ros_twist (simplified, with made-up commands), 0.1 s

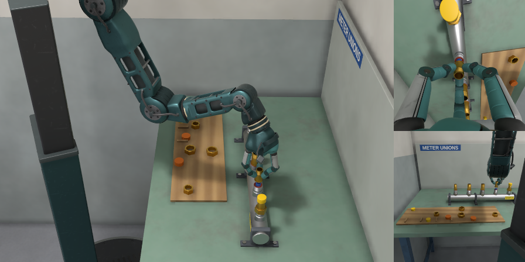R 421 -306 973, 0 0 -100, -50 87 0, 15, tips 0 -16 152, 13 8 152, -14 8 152. Base. Camera -158 -1288 1960, 29 75 -60, 93 -36 0

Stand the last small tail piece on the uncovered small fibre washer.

twist: {linear: {x: 0.000, y: -0.001, z: -0.016}, angular: {x: 0.00, y: 0.00, z: 0.00}}
gripper: {position: 0.001}
thumb: {thumb_x: 0.000, thumb_y: 0.000, thumb_z: 0.000}
index: {index_x: 0.000, index_y: 0.000, index_z: 0.000}
middle: {middle_x: 0.000, middle_y: 0.000, middle_z: 0.000}
cmd_vel: {linear: {x: 0.000, y: 0.000}, angular: {z: 0.00}}
